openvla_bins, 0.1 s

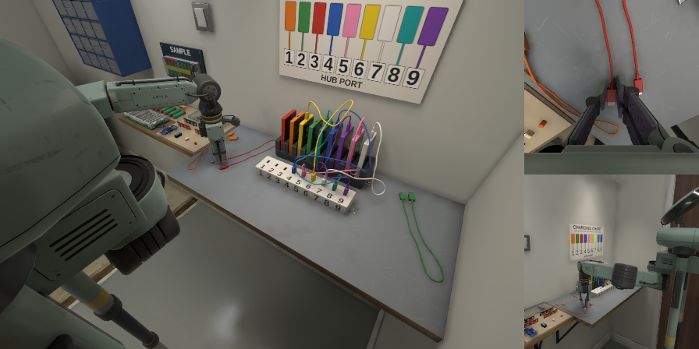R -150 -63 856, 4 75 66, 27 63 -73, 16. Base. Camera 534, -4 -75 -66

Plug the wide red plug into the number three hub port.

128 123 123 129 141 136 27 128 128 128
